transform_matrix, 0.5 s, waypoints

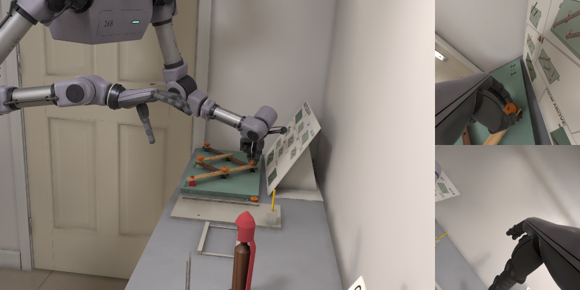R 351 -149 346, 70 8 -71, 60 48 64, 96, tips 15 -12 123, 26 105 124, 5 106 125, -16 106 122, -40 102 103. L 331 470 64, -1 -1 -100, 69 -73 0, 18, tips 16 -31 123, 22 -65 125, 5 -64 124, -11 -40 63, -27 -38 58. Base. Camera 1007 -1144 690, -44 84 -31, 88 48 6
right matrix: -0.390 0.596 0.702 0.351 0.873 0.481 0.077 -0.149 -0.291 0.643 -0.708 0.346; gripper: 0.096; thumb: 0.015 -0.012 0.123; index: 0.026 0.105 0.124; middle: 0.005 0.106 0.125; ring: -0.016 0.106 0.122; little: -0.040 0.102 0.103
left matrix: 0.727 0.687 -0.009 0.331 0.687 -0.727 -0.006 0.470 -0.010 -0.002 -1.000 0.064; gripper: 0.018; thumb: 0.016 -0.031 0.123; index: 0.022 -0.065 0.125; middle: 0.005 -0.064 0.124; ring: -0.011 -0.040 0.063; little: -0.027 -0.038 0.058
base: 0.000 0.000 0.000

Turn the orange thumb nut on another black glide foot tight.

right matrix: -0.390 0.596 0.702 0.351 0.873 0.481 0.077 -0.149 -0.291 0.644 -0.708 0.346
left matrix: 0.956 -0.292 -0.013 0.330 -0.292 -0.956 -0.002 0.470 -0.012 0.005 -1.000 0.064; gripper: 0.002; thumb: 0.017 -0.054 0.115; index: 0.021 -0.051 0.120; middle: 0.005 -0.052 0.120; ring: -0.011 -0.040 0.059; little: -0.027 -0.038 0.054
